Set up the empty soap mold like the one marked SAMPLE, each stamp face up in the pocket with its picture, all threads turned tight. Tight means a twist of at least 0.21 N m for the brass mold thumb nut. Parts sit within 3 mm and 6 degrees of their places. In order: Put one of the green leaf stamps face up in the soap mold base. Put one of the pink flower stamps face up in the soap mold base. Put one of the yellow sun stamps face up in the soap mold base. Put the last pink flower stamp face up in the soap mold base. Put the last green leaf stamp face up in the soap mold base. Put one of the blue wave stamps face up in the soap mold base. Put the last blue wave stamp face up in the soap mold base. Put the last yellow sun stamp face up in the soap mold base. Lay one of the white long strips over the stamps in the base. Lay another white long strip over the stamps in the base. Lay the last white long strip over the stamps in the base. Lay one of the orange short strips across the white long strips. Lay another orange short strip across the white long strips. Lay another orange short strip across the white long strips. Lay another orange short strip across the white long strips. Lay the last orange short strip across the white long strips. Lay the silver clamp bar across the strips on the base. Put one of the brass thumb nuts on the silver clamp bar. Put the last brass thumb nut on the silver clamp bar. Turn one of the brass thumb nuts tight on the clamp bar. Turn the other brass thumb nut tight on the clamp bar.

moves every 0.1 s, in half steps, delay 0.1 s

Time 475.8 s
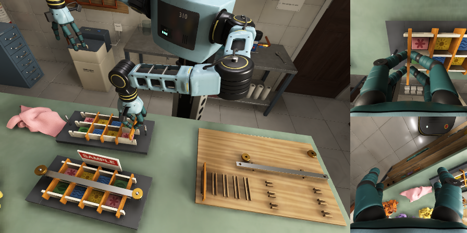C549 R395597441500600500579500439112t519434631i519566631m481566631r481434631e407558515 L471633361504600500401504512000t519508630i519493631m481491630r481507630e542564346

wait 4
L504498499
L506498499
hold
hold
hold
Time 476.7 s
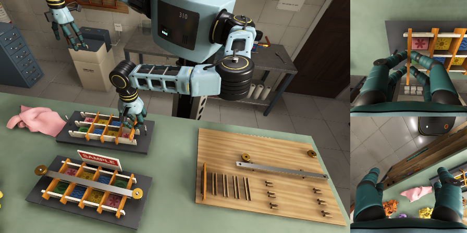C549 R395597441500600500579500439112t519434631i519566631m481566631r481434631e407558515 L471634361504600500401504512000t519508630i519493631m481491630r481507630e543564345

hold
L500510500498496500500
L498522500498492500500
L499528502
L500530502
L502530500
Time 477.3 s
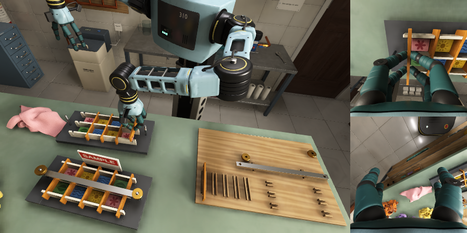C549 R395597441500600500579500439112t519434631i519566631m481566631r481434631e407558515 L471636361504600499401504509000t519508630i519493631m481491630r481507630e542565346

L504530499
L504532499
L502532501
L502524501
L502514501
